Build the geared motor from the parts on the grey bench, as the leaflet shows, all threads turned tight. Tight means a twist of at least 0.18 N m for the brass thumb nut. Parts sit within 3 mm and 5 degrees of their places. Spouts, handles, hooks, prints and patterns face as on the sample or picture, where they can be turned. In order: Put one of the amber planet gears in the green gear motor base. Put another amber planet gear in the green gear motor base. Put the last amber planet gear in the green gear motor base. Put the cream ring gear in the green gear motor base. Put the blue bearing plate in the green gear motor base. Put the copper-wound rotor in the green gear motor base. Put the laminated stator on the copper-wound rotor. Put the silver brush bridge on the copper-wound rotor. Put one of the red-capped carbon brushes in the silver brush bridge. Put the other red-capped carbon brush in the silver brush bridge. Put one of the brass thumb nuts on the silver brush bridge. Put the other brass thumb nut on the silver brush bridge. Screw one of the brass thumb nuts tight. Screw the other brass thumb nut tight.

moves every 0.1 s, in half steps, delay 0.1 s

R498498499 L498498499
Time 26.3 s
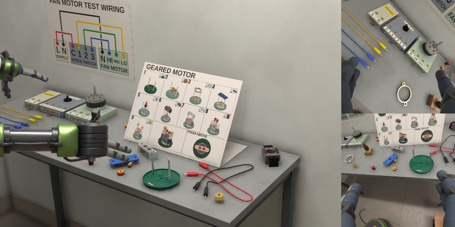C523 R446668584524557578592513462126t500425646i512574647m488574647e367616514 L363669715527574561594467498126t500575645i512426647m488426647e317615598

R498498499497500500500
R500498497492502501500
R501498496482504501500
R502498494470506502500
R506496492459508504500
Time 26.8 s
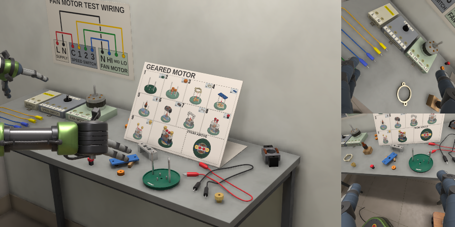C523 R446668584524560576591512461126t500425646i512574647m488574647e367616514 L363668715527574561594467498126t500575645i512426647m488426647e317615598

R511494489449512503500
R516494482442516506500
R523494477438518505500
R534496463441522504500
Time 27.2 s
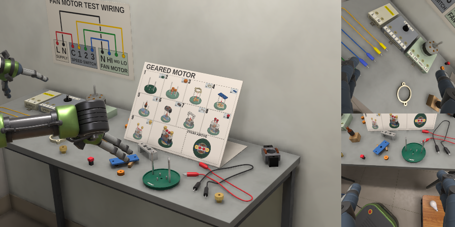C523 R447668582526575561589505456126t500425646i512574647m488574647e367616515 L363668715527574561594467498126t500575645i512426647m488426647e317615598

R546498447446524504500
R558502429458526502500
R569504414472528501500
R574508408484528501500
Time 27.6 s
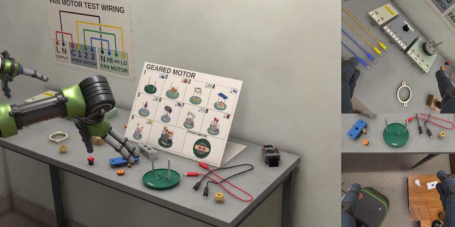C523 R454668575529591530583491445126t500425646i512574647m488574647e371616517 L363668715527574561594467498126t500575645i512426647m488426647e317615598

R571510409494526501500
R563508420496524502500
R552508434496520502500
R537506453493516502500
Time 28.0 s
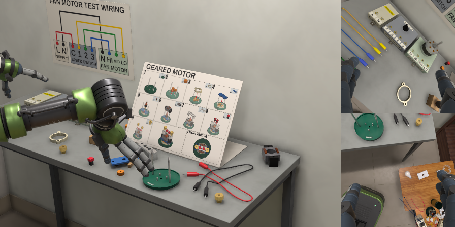C523 R465670561532593519575488434126t500425646i512574647m488574647e377615517 L363668715527574561594467498126t500575645i512426647m488426647e317615598

R525504468492512501500
R514502483493508502500
R505500491
R501498496497502500500
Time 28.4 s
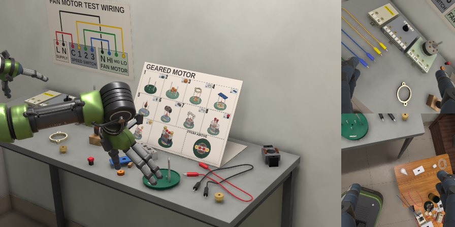C523 R470671555532594513570486430126t500425646i512574647m488574647e380614517 L363668715527574561594467498126t500575645i512426647m488426647e317615598

hold
hold
hold
hold
hold
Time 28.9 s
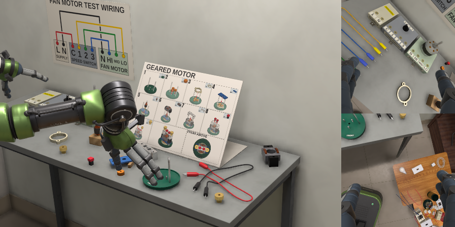C523 R471671554532594512569486429126t500425646i512574647m488574647e380614517 L363668715527574561594467498126t500575645i512426647m488426647e317615598

hold
R496498499
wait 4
B502500501
B508500502
B517500504
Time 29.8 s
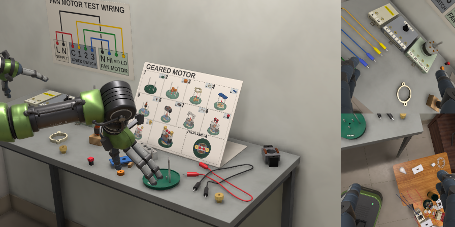C523 R470671554532594512569485429126t500425646i512574647m488574647e380614517 L363668715527574561594467498126t500575645i512426647m488426647e317615598

B526500506
B534501508
B541501510
B547501512
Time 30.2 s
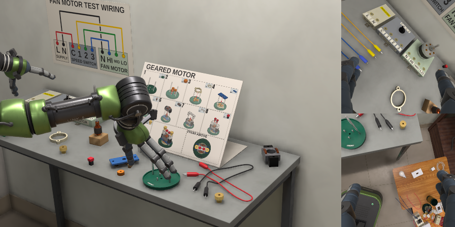C523 R481670561532594513570485430126t500425646i512574647m488574647e390614521 L371668720526574562594467500126t500575645i512426647m488426647e325615602

B551501513
B555501514
B558501515
B560502516
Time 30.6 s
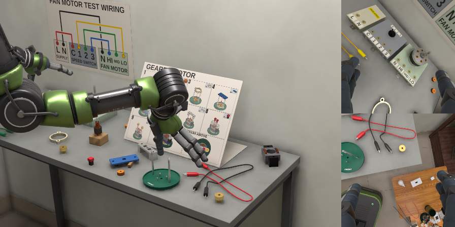C523 R499671574531594514573485433126t500425646i512574647m488574647e411614532 L383668729524574563594467503126t500575645i512426647m488426647e343615610

B561502515
B560501515
B558501514
B554501514
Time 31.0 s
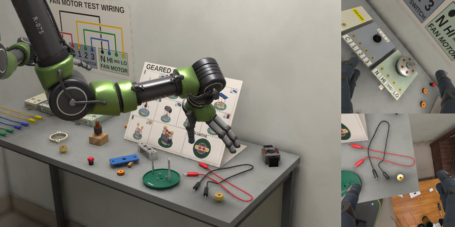C523 R524671594531594515576486437126t500425646i512574647m488574647e435614545 L401669743520574564594467508126t500575645i512426647m488426647e364615620

B549501512
B543501511
B537501509
B530500508
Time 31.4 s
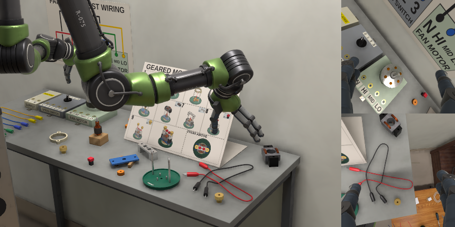C523 R541671608530594516578486439126t500425646i512574647m488574647e454614557 L413668753518574564594467511126t500575645i512426647m488426647e381615629

B522500506
B514500504
hold
hold
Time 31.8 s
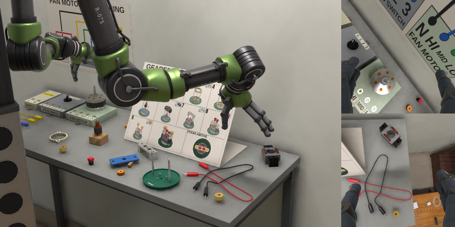C523 R548671615530594517579486441126t500425646i512574647m488574647e464614563 L418669757517574565594467512126t500575645i512426647m488426647e389615634

hold
hold
hold
hold
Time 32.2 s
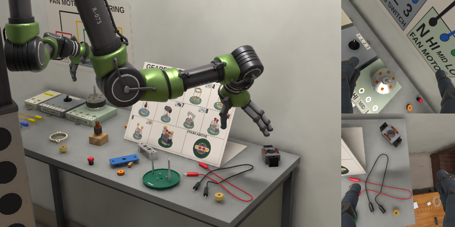C523 R547670614530594517579485440126t500425646i512574647m488574647e464614564 L417668757517574565594467512126t500575645i512426647m488426647e389615634

E497499
E480496
E454490
E434486
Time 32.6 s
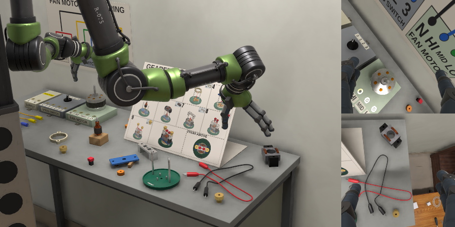C523 R548671615530594517579486441126t500425646i512574647m488574647e464614564 L418669757517574565594467512126t500575645i512426647m488426647e389615634

E433486
E453490
hold
hold
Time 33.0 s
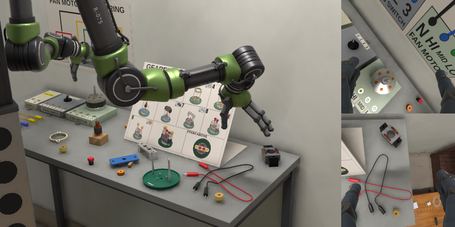C523 R548671614530594517579485440126t500425646i512574647m488574647e464614564 L417668757517574565594467512126t500575645i512426647m488426647e389615634

hold
hold
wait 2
L501498498495500502500t500495500i500505500m500505500
L504498497488502505500t500488500i500512500m500512500
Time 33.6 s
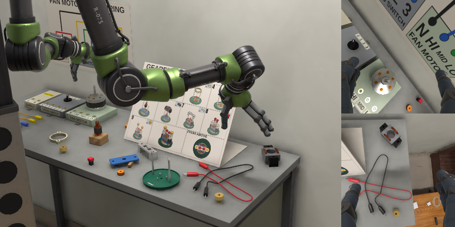C523 R548671614530594517579485441126t500425646i512574647m488574647e464614564 L417668757517574565594467512126t500575645i512426647m488426647e389615634

L512498495476504510500t500488500i500512500m500512500
L519498490465508513500t500489500i500511500m500511500
L536504481454512516500t500489500i500511500m500511500
L551510474452518517500t500489500i500511500m500511500
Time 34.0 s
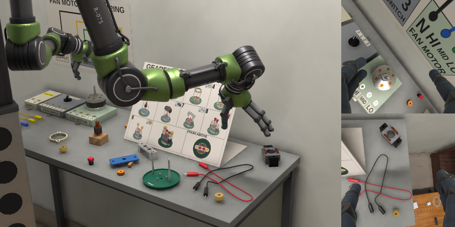C523 R548671614530594517579486441126t500425646i512574647m488574647e464614564 L419669756516581557595472514106t500562646i512439647m488439647e389615637

L571524460459524516500t500489500i500511500m500511500
L589540447471528511500t500489500i500511500m500511500
L601562438483530506500t500489500i500511500m500511500
L609580433489532503500t500489500i500511500m500511500
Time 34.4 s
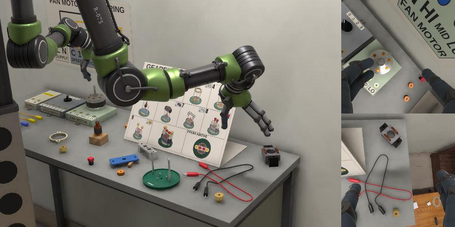C523 R548671615530594517579485441126t500425646i512574647m488574647e464614564 L429672751513592536598483508080t500549646i512452647m488452647e388616645

L604594437488530505500t500489500i500512500m500512500
L595602445483528509500t500488500i500512500m500512500
L577600456475524516500t500488500i500512500m500512500
L560592467470520520500t500488500i500512500m500512500
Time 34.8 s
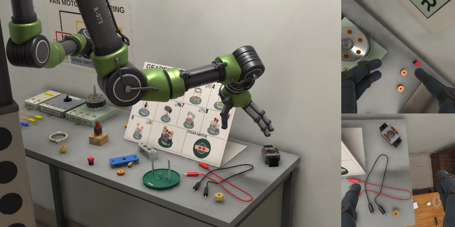C523 R548671614530594517579485440126t500425646i512574647m488574647e464614564 L445685741515595527599486494053t500536646i512465647m488465647e388617649

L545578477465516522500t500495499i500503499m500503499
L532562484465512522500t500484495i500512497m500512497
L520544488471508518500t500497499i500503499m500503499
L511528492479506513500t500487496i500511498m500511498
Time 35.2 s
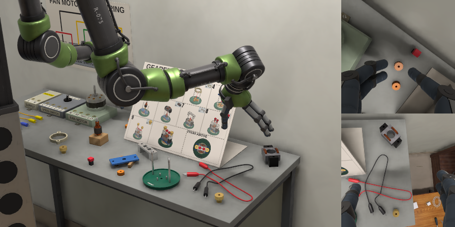C523 R548671615530594517579485441126t500425646i512574647m488574647e464614564 L453699737506599510599496486031t500524645i512475646m488475646e394616662

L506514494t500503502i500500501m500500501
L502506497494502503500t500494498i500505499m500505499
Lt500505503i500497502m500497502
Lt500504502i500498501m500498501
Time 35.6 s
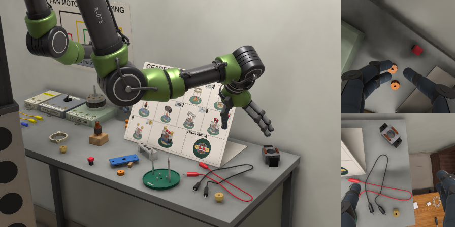C523 R548671615530594517579485441126t500425646i512574647m488574647e464614564 L455703736500600501599500483019t500517644i512482645m488482645e398615668

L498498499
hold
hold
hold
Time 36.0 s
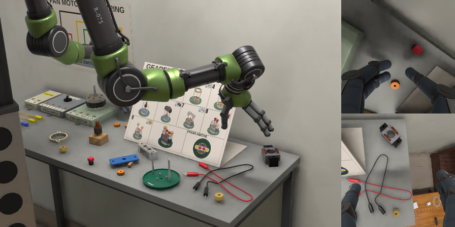C523 R548671614530594517579485441126t500425646i512574647m488574647e464614564 L455703736500600500599500483024t500521646i512480646m488480646e398615668

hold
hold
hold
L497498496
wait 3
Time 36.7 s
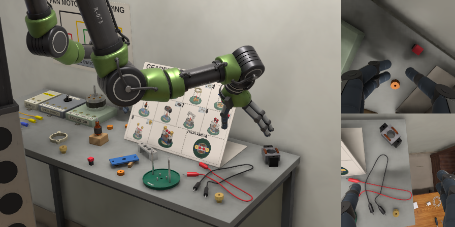C523 R548671615530594517579485441126t500425646i512574647m488574647e464614564 L455703735500600500599500483024t500521646i512480646m488480646e398615668

hold
L495496497504500497500
L491492492507502495500
L478486483513506489500
L466482474519510487500
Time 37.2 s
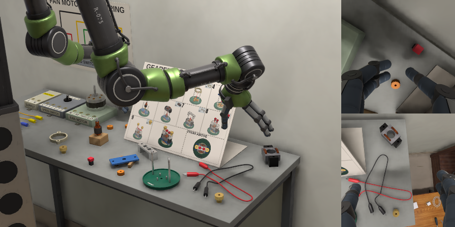C523 R548671615530594517579485441126t500425646i512574647m488574647e464614564 L454703735501600501599499483024t500521646i512480646m488480646e398615667

L447480459518512489500
L435482448514514492500
L427492443505516498500
L427502443498518503500
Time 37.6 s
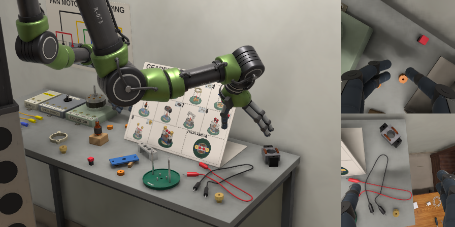C523 R548671614530594517579485441126t500425646i512574647m488574647e464614564 L448700730507599510597495477024t500521646i512480646m488480646e391617656

L438512451491516509500
L450516463486514513500
L465516473483510514500
L477512485487506511500
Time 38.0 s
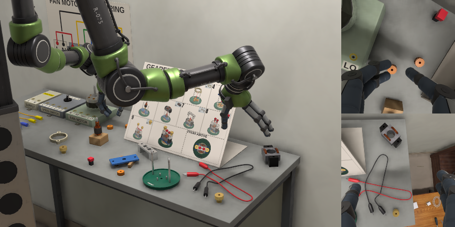C523 R548671614530594517579486440126t500425646i512574647m488574647e464614564 L438701722505600507595497469024t500521646i512480646m488480646e388617649

L487508490
L493504496495502504500
hold
hold
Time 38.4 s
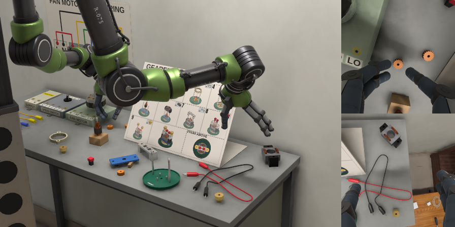C523 R548671615530594517579485441126t500425646i512574647m488574647e464614564 L435703721501600501594500467024t500521646i512480646m488480646e389617651

hold
L499500497
L501502494
L500504491
L500508491
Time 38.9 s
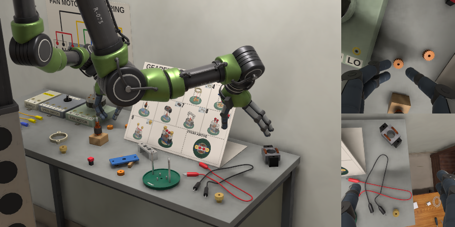C523 R548671614530594517579485441126t500425646i512574647m488574647e464614564 L435703720500600500594500466024t500521646i512480646m488480646e389617651

L501510494
L500512496
L501512498
L498512499
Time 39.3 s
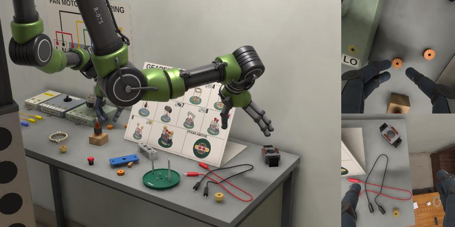C523 R548671614530594517579485441126t500425646i512574647m488574647e464614564 L435705719500600500594500466024t500521646i512480646m488480646e389617651

L498512499
L498512499
L498512499
L498514499
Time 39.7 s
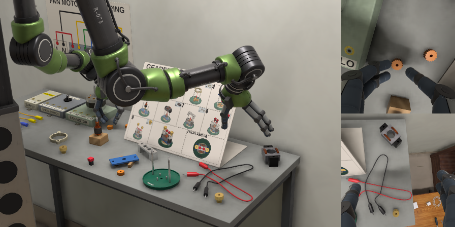C523 R548671614530594517579485441126t500425646i512574647m488574647e464614564 L435707719500600500594500466024t500521646i512480646m488480646e389617652

L498514499
L498514499
L498512499
L498514499
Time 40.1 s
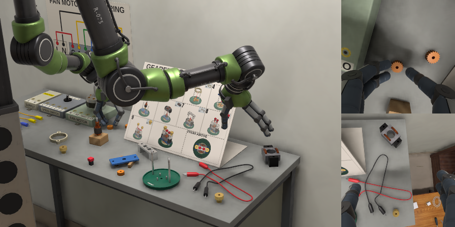C523 R548671614530594517579485441126t500425646i512574647m488574647e464614564 L435709719500600500594500466024t500521646i512480646m488480646e390617653

L498514499
L498514499
L498512499
L498512499
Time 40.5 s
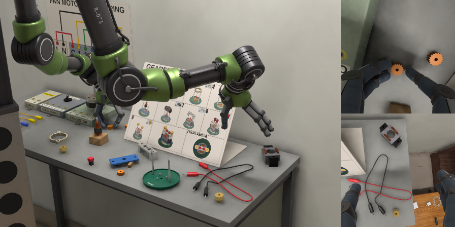C523 R548671614530594517579485441126t500425646i512574647m488574647e464614564 L435711719500600500594500466024t500521646i512480646m488480646e390617654

L500512500
L498498499
hold
hold
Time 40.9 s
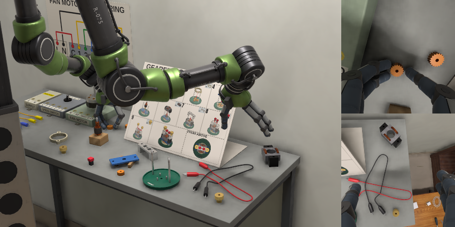C523 R548671614530594517579486440126t500425646i512574647m488574647e464614564 L435712719500600500594500466024t500521645i512480646m488480646e390617654

Lt500501500
hold
hold
L498500499t500496500i500504500m500504500
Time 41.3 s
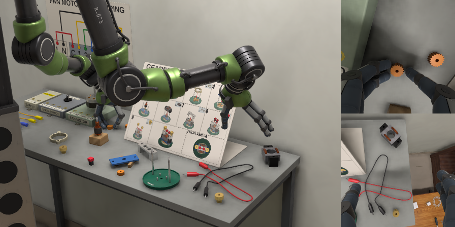C523 R548671615530594517579485441126t500425646i512574647m488574647e464614564 L435712719500600500594500466025t500522645i512480646m488480646e390617654

L500502500
Lt500495500i500504500m500504500
Lt500495500i500504500m500504500
Li500504500m500504500
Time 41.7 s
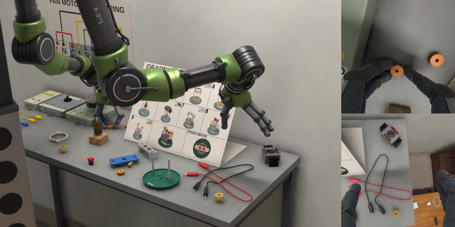C523 R548671614530594517579486440126t500425646i512574647m488574647e464614564 L435712719500600500594500466018t500518645i512483646m488483646e390617654

Lt500495500i500504500m500504500
Lt500499500i500501500m500501500
Lt500496498i500503499m500502499
Lt500492497i500506498m500505498
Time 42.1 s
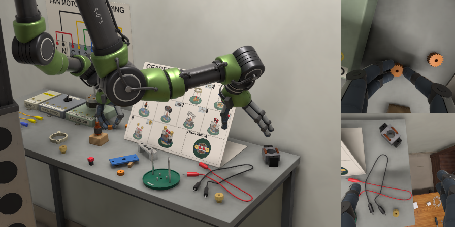C523 R548671614530594517579486440126t500425646i512574647m488574647e464614564 L436712719500600500594500466014t500516646i512485647m488485647e390617654

Lt500490496i500507497m500507497
hold
Li500507498
L498500499
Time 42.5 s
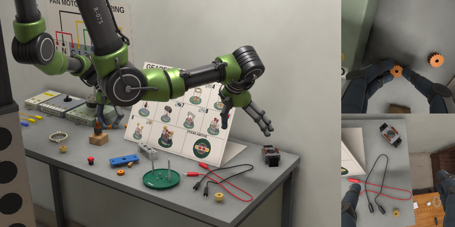C523 R548671614530594517579485441126t500425646i512574647m488574647e464614564 L435712719500600500594500466012t500515645i512485646m488486646e390617654

L498494499i500508498
L499486497
L499470493502506497500
L503454486505516496500
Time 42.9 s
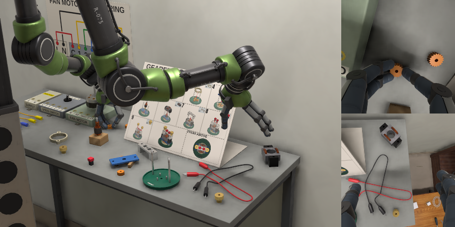C523 R548671615530594517579485441126t500425646i512574647m488574647e464614564 L435711719500600500594500466012t500514645i512485647m488486646e390617654

L509436468509530491500
L517422450514546492500
L527410428515560490500
L535406409518570489500
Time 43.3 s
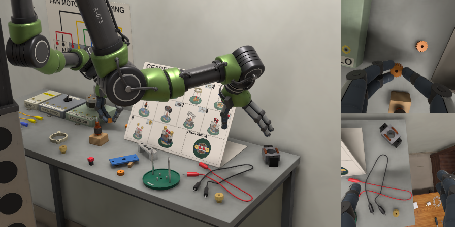C523 R548671615530594517579485441126t500425646i512574647m488574647e464614564 L437701715504600505587499451012t500514645i512485647m488486646e388616648

L543408391515576490500
L549414376512580491500
L553422365508580493500
L557434358507580495500
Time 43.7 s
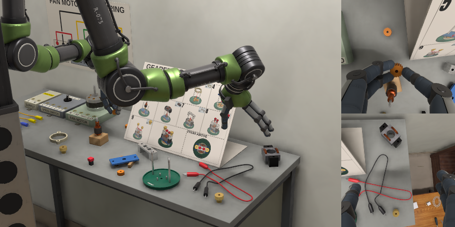C523 R548671614530594517579486440126t500425646i512574647m488574647e464614564 L444687699512599510561501421012t500514645i512485647m488486646e381615638

L560446352504580497500
L562456349501580498500
L562466344501580498500
L562474344501578498500
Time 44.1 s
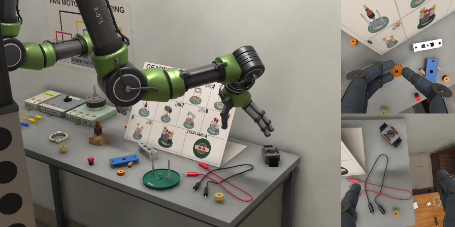C523 R548671614530594517579485440126t500425646i512574647m488574647e464614564 L454679677516598507524503403012t500514645i512485647m488486646e372614638

L563484343500578500500
L565492344500580500500
L565500344501582503500
L564508345501584503500
